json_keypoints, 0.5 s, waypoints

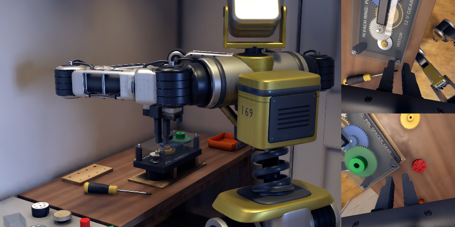R 523 -37 156, 0 0 -100, 99 13 0, 16. L 337 111 147, 0 0 -100, -86 -51 0, 15. Base. Camera -1038 776 600, 87 -44 -24, -45 -89 0
{"right": {"points": [523.1, -36.8, 276.5, 505.4, -39.4, 156.4, 541.3, -34.6, 156.5]}, "left": {"points": [336.3, 111.1, 267.4, 321.6, 102.1, 147.4, 351.8, 120.0, 147.5]}, "base": [0.0, 0.0, 0.000]}

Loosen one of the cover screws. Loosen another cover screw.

{"right": {"points": [514.6, -22.0, 266.4, 496.8, -20.3, 146.3, 532.8, -24.0, 146.4]}, "left": {"points": [336.0, 111.3, 266.6, 321.5, 102.2, 146.5, 351.6, 120.1, 146.6]}}
